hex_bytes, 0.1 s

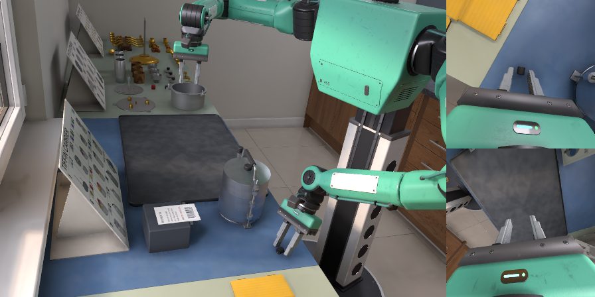R -71 426 1318, 0 100 1, -100 0 -4, 40. L 241 726 861, -34 91 -25, -60 0 80, 32. Base. Camera 1504, 5 46 89, 99 -10 0

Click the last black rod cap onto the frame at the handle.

800800800800800800A36800800800800800800FFF800800800
